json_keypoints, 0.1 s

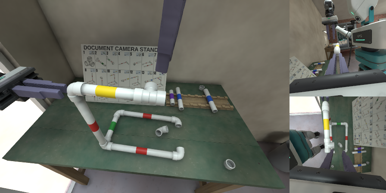R 371 -96 423, 10 3 -99, 88 -47 8, 36. L 408 163 342, -31 -95 0, -95 31 0, 12. Base. Head -10 44. Camera 151 -14 537, 71 -12 -69, -17 -98 0
{"right": {"points": [358.5, -99.4, 542.0, 346.4, -82.8, 420.5, 395.7, -109.4, 424.9]}, "left": {"points": [445.3, 277.0, 342.6, 392.7, 168.0, 342.4, 422.9, 158.1, 342.4]}, "base": [0.0, 0.0, 0.000], "head": [-0.174, 0.767]}

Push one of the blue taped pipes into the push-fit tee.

{"right": {"points": [366.6, -139.7, 510.6, 365.4, -118.2, 389.2, 410.1, -151.6, 395.9]}, "left": {"points": [445.4, 276.8, 342.1, 392.7, 167.8, 341.9, 423.0, 157.9, 341.9]}, "base": [0.1, 0.0, 0.000]}
